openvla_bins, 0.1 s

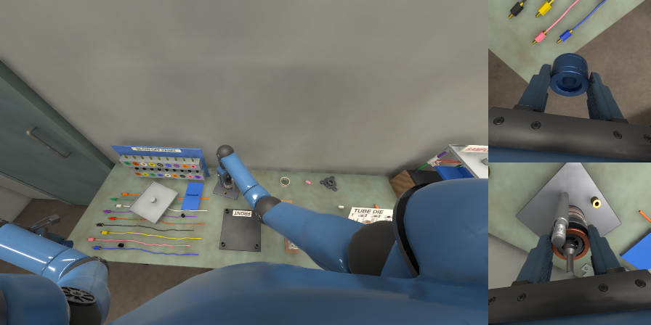R -88 85 913, -2 58 82, -74 55 -40, 48. L -728 331 642, 0 59 81, 62 63 -46, 49. Base. Camera 902, 0 -59 -81

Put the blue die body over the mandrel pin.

128 130 130 128 128 128 100 128 128 128 128 128 128 100 128 128 128
